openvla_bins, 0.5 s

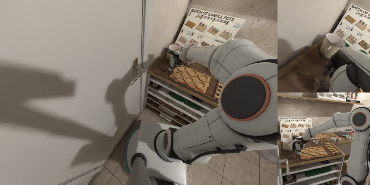R 246 -202 754, -19 43 88, 41 -78 47, 2, tips 25 49 154, 26 84 157, 9 62 106, -14 57 94, -30 55 85. Camera 578, 0 -51 -86

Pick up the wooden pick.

127 138 145 128 128 128 5 128 128 128 128 128 128 128 128 128 128 128 128 128 128 128
